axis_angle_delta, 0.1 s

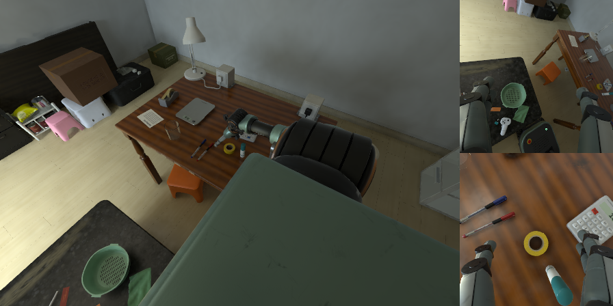R 453 -609 856, 35 -23 -91, -41 -91 7, 126, tips 0 -75 146, 12 74 147, -12 74 147. L 640 257 1092, 45 -54 -71, -38 -84 40, 126, tips 0 75 145, 12 -74 147, -12 -74 147. Camera 94 -63 1598, 33 -50 -80, -84 -54 0

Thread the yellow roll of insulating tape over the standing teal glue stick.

right position: 0.0 0.0 -0.4; gripper: 12.3; thumb: 0.0 0.7 0.0; index: 0.0 -0.6 0.0; middle: 0.0 -0.6 0.0
left rotation: -0.51 -0.86 0.05 0.1
